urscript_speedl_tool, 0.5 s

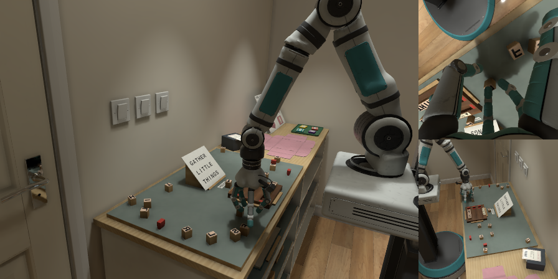R 151 494 839, 4 100 2, -90 2 43, 42, tips 0 -29 147, 113 -36 129, 17 23 147, -17 24 147, -110 -36 132. Base. Camera 566, 1 30 96, 100 -3 0

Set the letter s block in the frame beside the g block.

speedl(in_tool([0.203, 0.018, 0.005, 0.00, -0.04, 0.31]), a=5)
rq_move(187)
set_thumb([0.000, 0.000, 0.000])
set_index([0.000, 0.000, 0.000])
set_middle([0.000, 0.000, 0.000])
set_ring([0.000, 0.000, 0.000])
set_little([0.000, 0.000, 0.000])
set_base([0.000, 0.000, 0.000])
